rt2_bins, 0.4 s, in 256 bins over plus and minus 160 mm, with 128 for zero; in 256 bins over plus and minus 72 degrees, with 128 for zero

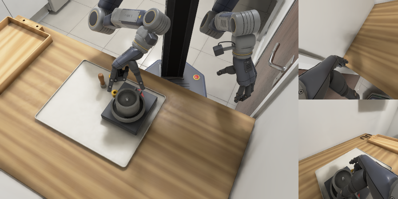R 519 -241 141, 61 6 -79, 9 -100 0, 68, tips 15 -9 124, 15 103 125, 6 43 74, -10 41 66, -21 39 59. L 488 121 113, -16 -18 -97, -82 -52 23, 96, tips 15 11 123, 21 -104 125, 4 -104 126, -13 -105 122, -28 -103 103. Base. Camera 965 -160 834, -50 0 -87, -1 100 1

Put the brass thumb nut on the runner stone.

0 102 118 128 128 127 124 130 128 139 129 128 116 129 128 128 128 128 128 128 128 128 128 128 128 128 128 128 128 0 128 128 128 128 128 128 128 128 128 128 128 128 128 128 128 128 128 128
